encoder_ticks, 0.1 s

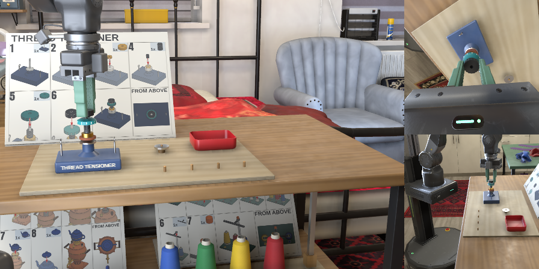R joints -11 32 90 0 58 87, 527 23 129, -1 1 -100, 97 24 0, 28. Torso joints 416. Camera -282 -607 328, 88 40 -24, 42 -91 0
1928,2411,3075,2053,2708,3034,28,416

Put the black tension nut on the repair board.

1928,2410,3077,2053,2705,2726,0,416
